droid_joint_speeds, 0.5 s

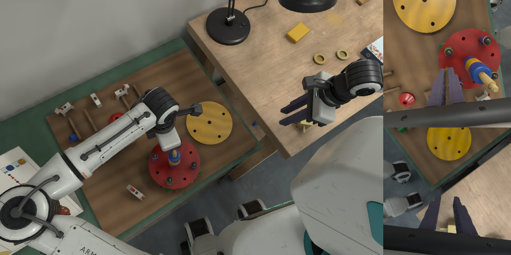R joints 115 61 -105 131 102 -73 8, 368 -173 153, 13 23 -97, 87 -50 0, 28. L joints 103 47 -102 114 97 -84 -18, 410 192 102, 0 0 -100, -99 -10 0, 7. Torso joints 338. Base. Camera 177 234 871, 31 -17 -94, -31 -95 7

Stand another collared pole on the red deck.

[0.00, 0.00, 0.00, 0.00, 0.00, 0.00, 0.00, 0.78, 0.06, 0.00, 0.06, -0.01, 0.08, -0.08, -0.01, 0.87, 0.000, 0.000, 0.000, 0.000]
